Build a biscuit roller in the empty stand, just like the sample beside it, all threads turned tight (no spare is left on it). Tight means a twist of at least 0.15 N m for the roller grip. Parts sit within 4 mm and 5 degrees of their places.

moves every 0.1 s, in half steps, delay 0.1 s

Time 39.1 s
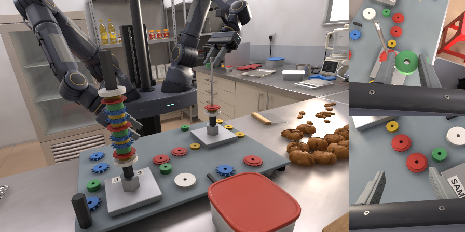C521 R460569399571570501502500400067e388468439 L527524443444571458440500580035e540447534

R398526463500518500500 L491446446500488500500
R402528468500516500500 L487474451500492500500
R422528476500512500500 L487502459
R448528484500508500500 L490516467
R473534493 L494514483
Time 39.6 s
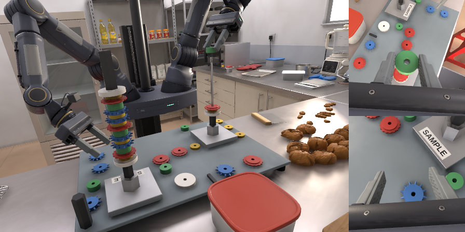C521 R435576390571570491487500401067e378472440 L525513430447571453434500575035e541447530

R494532500
R501522501
R501506501
hold
hold
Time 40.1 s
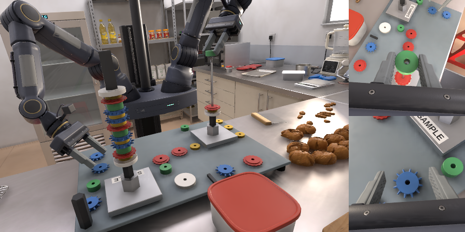C521 R432583389570570489485500401067e376477437 L524515427447571453434500575035e542448528

hold
hold
R503498503 L501500504
hold
L503498503
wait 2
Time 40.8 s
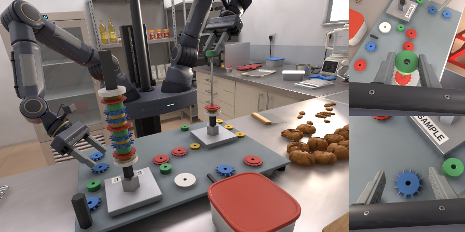C521 R432582389570570489485500401067e376476437 L525515427447571453434500575035e542448528

L500500503
hold
L499502501
L499504501
L499506501
L500506503
L500508503
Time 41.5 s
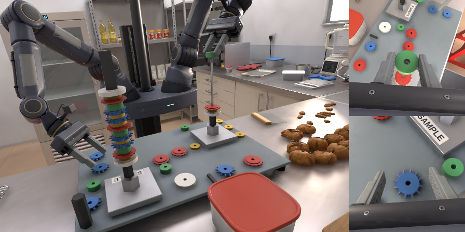C521 R432582389570570489485500401067e376476437 L525516427447571453434500575035e542448527

L500510503
L500510503
hold
hold
hold
R500502503 L501514501
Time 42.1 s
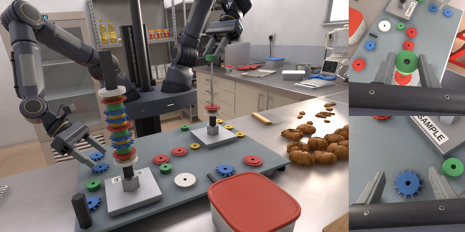C521 R432582389570570489485500401067e376476437 L525518427447571453434500575035e542448527

R500506503 L501532501
R501512501 L500552503
R501514501 L500566503
R500516503 L500574503e528518472
R499516501 L501576504
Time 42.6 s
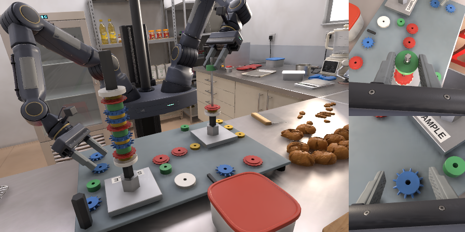C521 R432585389570570489485500401067e375479436 L525530427447571453434500575035e547451522

R499514501e493514493 L501578504
R500512503e494514494 L500578503
R500510503e496510496 L500574503
R501508501e497512494 L500572503
R501504501 L501556501
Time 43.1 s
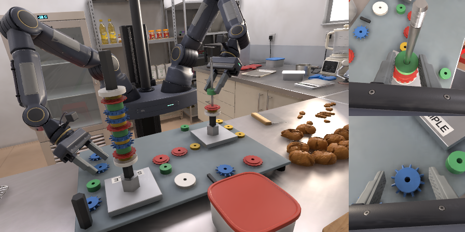C521 R432589389570570489485500401067e374482435 L525549427447571453434500575035e553456514

R500504503 L500538503
L500518503
hold
hold
R500498503501500501463 L500498503500500500513
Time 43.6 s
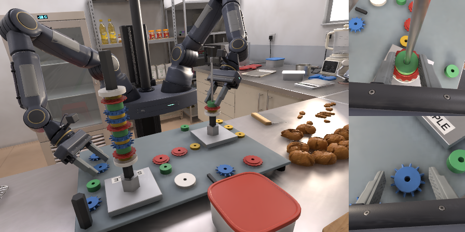C521 R432590389570570489485500401067e373483434 L525558427447571453434500575035e558460509

hold
hold
R500498500
hold
hold
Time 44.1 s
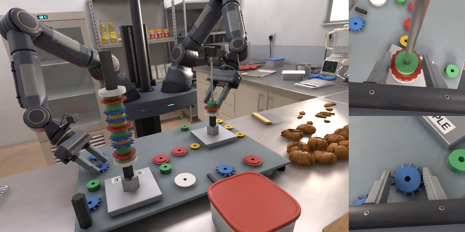C521 R432590389570571490485500401042e374482434 L525558427447571453434500575048e558460509

R500496503 L501498504
R500480503 L514496514
R503462503 L528494528
R510446504499496499500 L544496547
R520438508499494499500 L551502562500502500503
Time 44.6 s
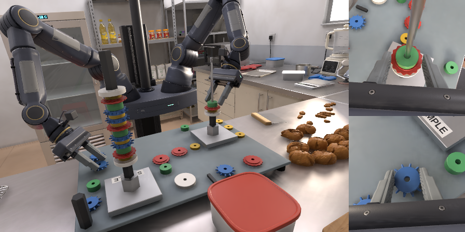C521 R432586389570571490485500401039e375479436 L528558430447571453434500575048e558460512

R538430516500490500500 L544520578500508500500
R558424521500484500500 L528540590500514500500
R566422524500482500500 L511552593500520500500
R571422525500480500500 L501558589500524500500
R574424528500480500500 L499570572500522500500
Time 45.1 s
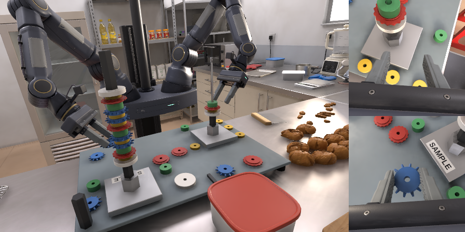C521 R445566394571571498498500400039e384465444 L537566453442571459443500582051e563462521

R575428530500482500500 L500576548500516500500
R578428530500484500500 L500566525500510500500
R576430531500484500500 L500546508
R576430531499484499500 L497524503
R576432534500486497500 L499508501501500499500
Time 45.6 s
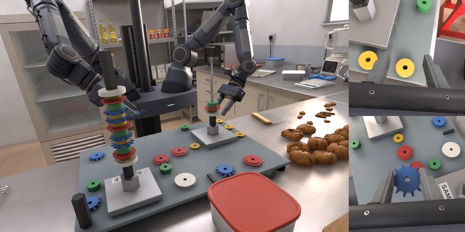C521 R466547401569571510514500401039e393457449 L537583461438570465452500588051e572472517

R579432534501486499500
R576434534500486500500
R579434534500486500500
R578436535500486500500
R581436535500484497500
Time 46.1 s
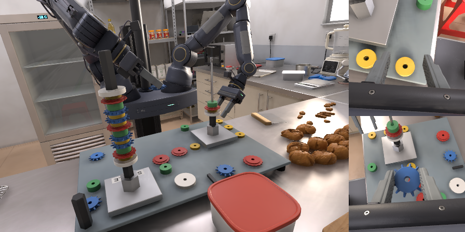C521 R485531409568571518525500403039e398454452 L537583461438571466452500588051e572471516

R581440535500484497500
R581442538500484500500e537504483
R583446541500484500500 L499498501
R583456544499480499500
R586466547499478499500
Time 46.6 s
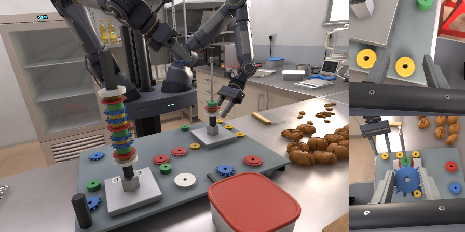C521 R509515420564571529541500409039e411455448 L537583461438571466452500588051e572471516

R576482542500482500500
R561496535501486499500
R540510525
R528516520
R514512511
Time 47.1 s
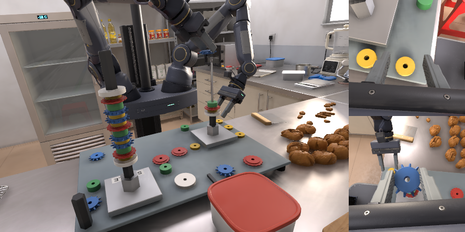C521 R525512428560571537552500415039e422458444 L537583461438571466452500588051e572471516

R503504503
R497500500
hold
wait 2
R496498501 L497498500
R493498501 L496498499
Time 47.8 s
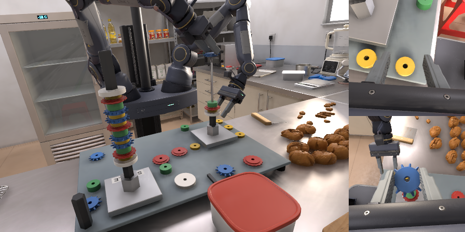C521 R528514429561571537552500415039e424458444 L537583461438571466452500588051e572471516

hold
hold
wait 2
R499500501
R499502501
R499504501
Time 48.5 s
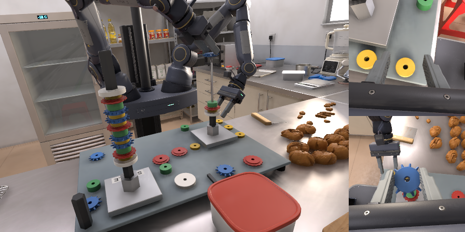C521 R527515429561571537552500415039e423458444 L537583461438571466452500588051e571471516

R499504501
R499506501
R497508503
R496508501
R497508500
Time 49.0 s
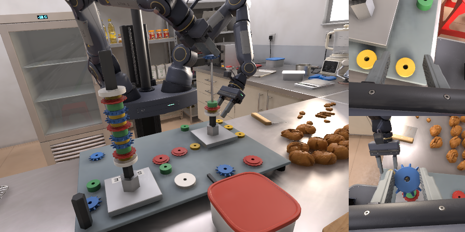C521 R527516429561571537552500415039e424458443 L537583461438571466452500588051e571471516

hold
hold
R497498503
hold
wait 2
R499516501 L499504501
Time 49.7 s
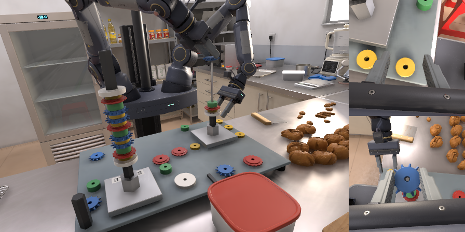C521 R527517429561571537552500415038e424459443 L537583461438571466452500588051e571471516

R499538501 L499510501
R497562500 L499516501
R496574501 L499518501
R496584501 L499518501
R496586501 L497518500
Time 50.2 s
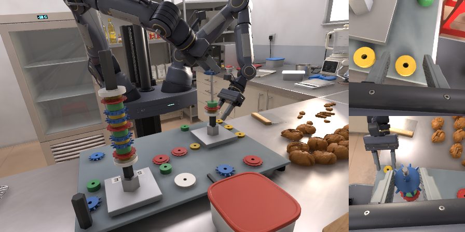C521 R527532429561570537552500415038e425462440 L537587461438571466452500588051e573474515

R497584500 L499514501
R499580501 L499512501
R497564503 L499508501
R497546500 L496506501
R497522500
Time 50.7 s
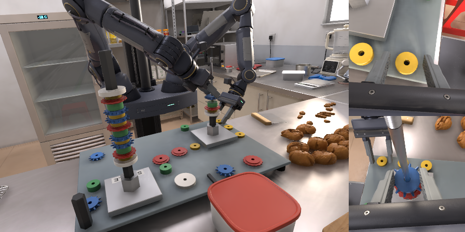C521 R527553429561570537552500415038e429471431 L537591461438571466452500588051e576478514

hold
R497498503 L499498501
R497498503500500500530e499506496 L499498501500500500475
hold
hold
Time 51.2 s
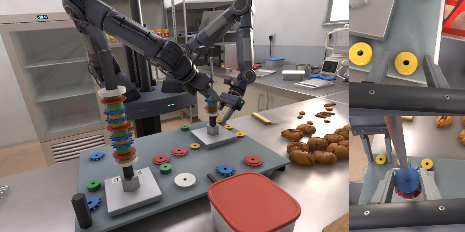C521 R527554429560571537552500415038e429472431 L537591461438571466452500588051e576478514

hold
hold
hold
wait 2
R496498499 L499496501500500500492
R482496490 L499480501
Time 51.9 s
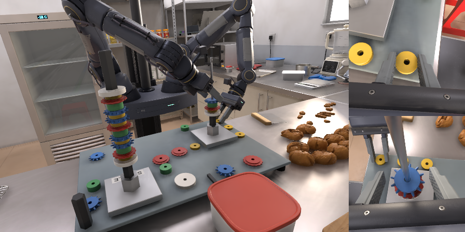C521 R527554429560571537552500415068e429472431 L537591461438571466452500588032e576478514

R462494479500500500482 L497458500
R441494463500504500500 L494430494500498500500
R425498448500512500500 L493412487500496500500
R421506435500522500500 L493400479500492500500
R419514428500532500500 L493396473500492500500
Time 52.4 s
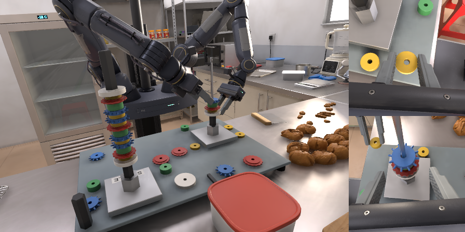C521 R516553422562571535549500413062e420470431 L536577460439571465450500587032e568467518

R417520431499536501500 L494398469500492500500
R412524435500536500500 L499398467499492501500
R409526441500534500500 L503396469499492501500
R405528448500532500500e435506506 L504394467499492501500
R402530456499530501500 L503394466500492500500
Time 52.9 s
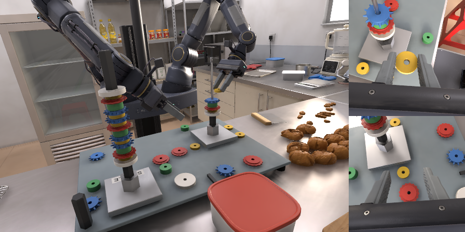C521 R492559402570571512517500401050e400469433 L536547451442571460443500582032e549451529

R401532460499526501500 L501398465500494500500
R400534462500526500500 L497400463500494500500
R401534460500526500500 L490402459499492501500
R402532453500526500500 L476412451497490500500
R409528446500526500500 L463428446499490499500
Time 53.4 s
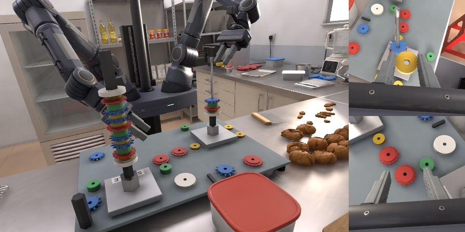C521 R465568391570571495492500400050e386472436 L535521440445571456438500578032e542448534

R414526431500528500500 L459452451500492500500
R424522421500530500500 L462478459499494501500
R438518410499530501500 L470504467
R449512404499528501500 L479516476
R458510401500526500500 L489512489
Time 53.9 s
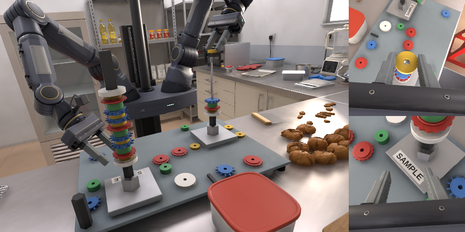C521 R446574373567571478469500405050e381477434 L526513429447571453434500575032e543448530

R463510404500526500500 L496504499
R473512428499520501500
R483516455499512501500
R492524477e493532484
R497530492499504499500e490532487
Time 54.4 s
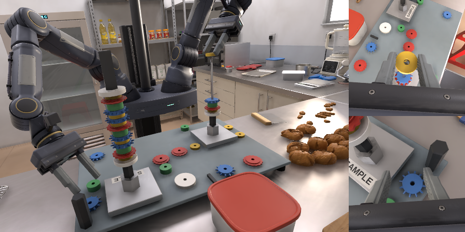C521 R437579351561571466451500413050e383486426 L525515427447570453434500575032e543448529

R499520501e493518493
hold
hold
hold
hold
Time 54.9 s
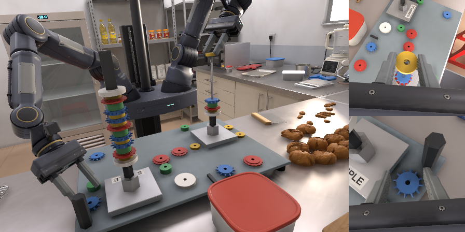C521 R437582350561571465450500413050e382488426 L525515427447571453434500575032e543448529

hold
R501498501
R503498503 L501498504
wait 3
L501500501
L501502501
L500504503
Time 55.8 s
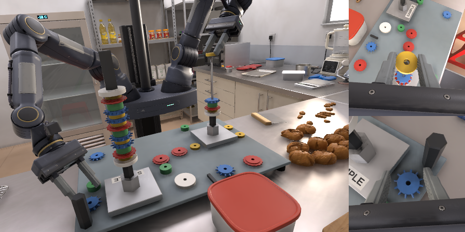C521 R438582350561571465450500413050e382488426 L525515427447571453434500575032e543448529

L500506503
L500506503
L500506503
L500508503
L500510503
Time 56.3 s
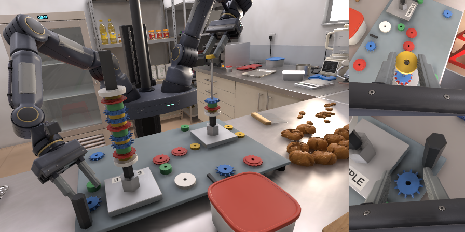C521 R438582350561571465450500413050e382488426 L525517428447571453434500575032e544449528

L501508501
hold
hold
hold
R500504503 L500514503
R500510503 L500534503e517510489
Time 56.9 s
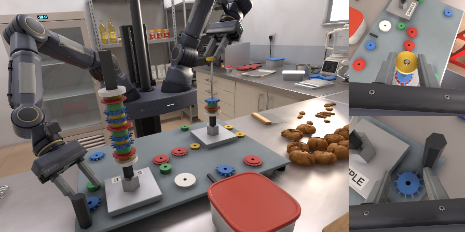C521 R438582350561571465450500413050e382488426 L525519427447570453434500575032e544449527

R500514500 L500556503
R500516500 L503582506
R501520501 L499596499
R500516503 L499580501
R500514503 L500578506
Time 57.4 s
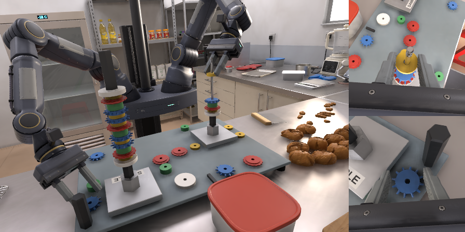C521 R438587350561571465450500413050e382491424 L525534427447570453434500575032e549452522

R503512503500498500500 L501576504
R501508501 L500560503
R500504503 L500542503
L500520503
L500506503
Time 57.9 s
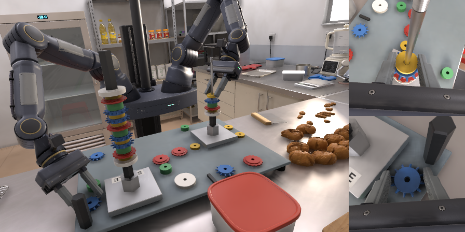C521 R438590350562571465451500413050e381494423 L525551427447570453434500575032e557458514

R500498500
R500498500500500500480 L500498503500500500516
hold
R500498503
hold
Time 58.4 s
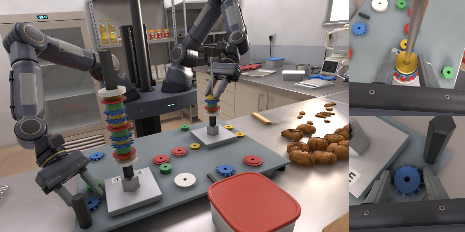C521 R438590350562571466451500413041e382494423 L525552428447571453433500575042e557459514

hold
hold
R500488503 L506498508
R500470503 L520496520
R501452507 L538490535
R506444517500496500500 L555484549
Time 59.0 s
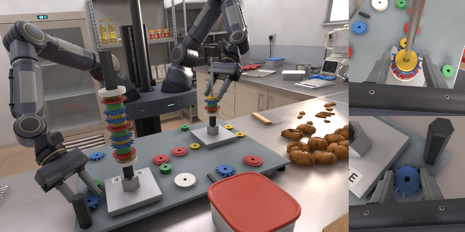C521 R438587350562571465451500413041e382492424 L527552429447571453434500575048e557458516

R511436534500492500500 L565474559
R518428555499486501500 L568462562
R525422571500482500500 L564454561
R527420578500482500500 L562452559
R531422579500480500500 L554458551
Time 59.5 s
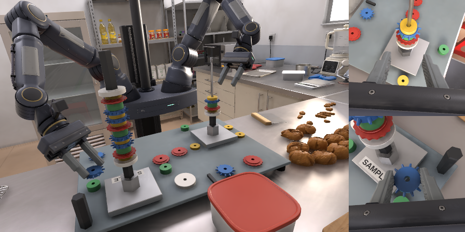C521 R442568363565571472460500408041e383473436 L544543445447570453433500575048e550452531

R537424582500478500500 L540468537
R542428579501474499500 L523482520
R550428578501472499500
R559432576500470500500 L501498504
R567436575500468500500
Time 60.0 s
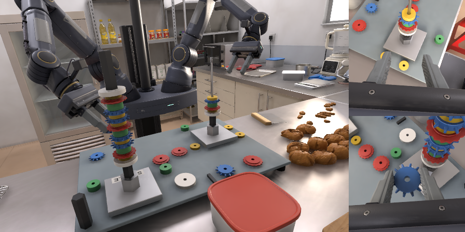C521 R452550381569571485478500402041e385462447 L552537452447570453434500575048e548451533

R569440569501466499500
R575444566501464499500e514488508
R581446564500464500500e517494500
R583450564500464500500
R585450559500466500500
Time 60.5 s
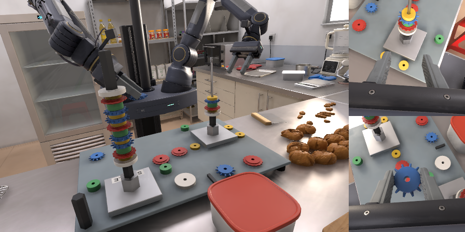C521 R473534401570571509513500401041e392456452 L552537452447570453434500575048e548451533

R585452557500468500500
R585452557500468500500
R588454557501470499500
R589454552501476499500
R591456548500480500500
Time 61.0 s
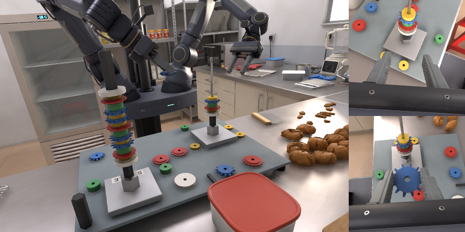C521 R494523414565571527538500408041e400456448 L552537452447570453433500575048e548451533

R591456545499484499500
R592460544499488499500
R582470537499492499500
R568480531501494499500
R550496521501496499500
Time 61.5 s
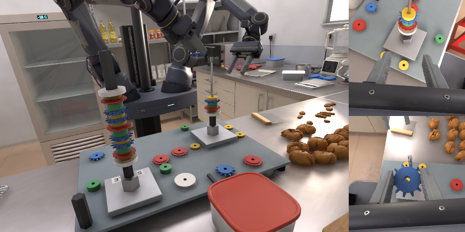C521 R518513426560571536551500414041e416458444 L552537452447570453433500575048e548451533

R535512516e527514484
R523516511
R508508506
hold
hold
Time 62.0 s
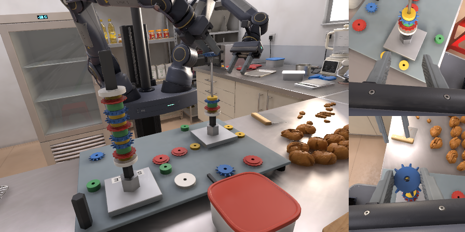C521 R528514429560571537553500415041e422460441 L552537452447570453434500575048e548451533

hold
hold
L497498500
R494500500 L496498499
hold
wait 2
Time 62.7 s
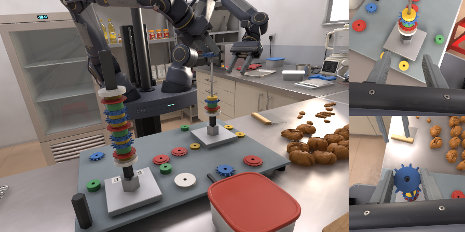C521 R527514429560571537552500415041e422460441 L552537451447570453434500575048e548451533

hold
R500500503
hold
R499502501
R499504501
R499508501
R497508503
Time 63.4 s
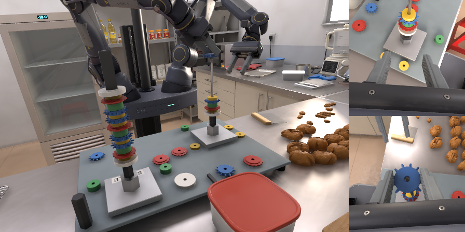C521 R527516429560571537553500415041e422461441 L552537451447570453434500575048e548451533

R496508501
R496508501
hold
R499500501
hold
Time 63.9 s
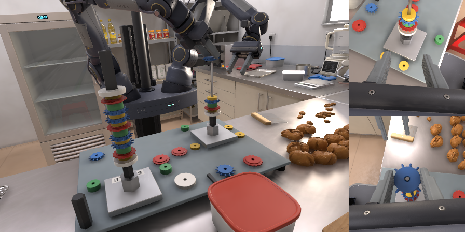C521 R527518429560571537552500415041e422461440 L552537451447570453434500575048e548451533

hold
R497514503
R497532503
R497552500
R497566500
R497574500
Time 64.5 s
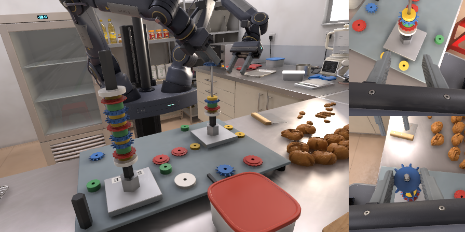C521 R527524429560571537553500415041e423462439 L552537451447570453434500575048e548451533

R499576501
R497574503
R496570501
R496556501
R499538501500500500527
